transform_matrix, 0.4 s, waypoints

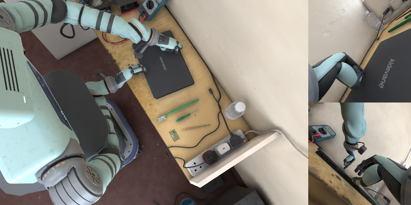R 379 43 30, 82 -12 -57, 56 -9 82, 13, tips 13 27 105, 20 53 105, 5 53 105. L 536 41 20, 30 -26 -92, -71 59 -40, 0, tips 18 -37 67, 14 -41 105, 5 -37 62. Base. Camera 226 -293 1242, 10 16 -98, 85 -53 0
right matrix: 0.149 0.560 0.815 0.379 0.989 -0.094 -0.116 0.043 0.011 0.823 -0.567 0.030; gripper: 0.013; thumb: 0.013 0.027 0.105; index: 0.020 0.053 0.105; middle: 0.005 0.053 0.105
left matrix: -0.640 -0.706 0.304 0.536 -0.769 0.587 -0.255 0.041 0.002 -0.397 -0.918 0.020; gripper: 0.000; thumb: 0.018 -0.037 0.067; index: 0.014 -0.041 0.105; middle: 0.005 -0.037 0.062
base: 0.000 0.000 0.000

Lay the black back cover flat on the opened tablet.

right matrix: 0.080 0.648 0.757 0.359 0.997 -0.047 -0.065 0.002 -0.006 0.760 -0.650 0.057; gripper: 0.026; thumb: 0.013 0.021 0.104; index: 0.020 0.057 0.105; middle: 0.005 0.058 0.105
left matrix: -0.640 -0.706 0.304 0.536 -0.769 0.587 -0.254 0.041 0.001 -0.397 -0.918 0.026; index: 0.014 -0.040 0.105
